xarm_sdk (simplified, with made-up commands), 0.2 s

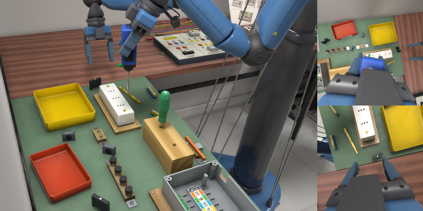R 554 -194 108, -3 40 -91, 100 7 0, 72. L 532 82 286, 49 -10 -87, -20 -98 -1, 46. Base. Camera 738 907 684, -30 -76 -57, -95 31 8
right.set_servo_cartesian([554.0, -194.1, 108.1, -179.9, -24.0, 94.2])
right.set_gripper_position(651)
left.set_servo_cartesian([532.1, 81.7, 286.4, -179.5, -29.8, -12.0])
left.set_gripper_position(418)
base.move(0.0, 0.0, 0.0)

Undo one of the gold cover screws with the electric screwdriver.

right.set_servo_cartesian([555.9, -193.0, 107.6, -179.6, -24.9, 97.6])
left.set_servo_cartesian([540.9, 30.4, 281.1, -180.0, -30.1, -16.8])
left.set_gripper_position(328)
base.move(0.2, -0.1, 0.0)
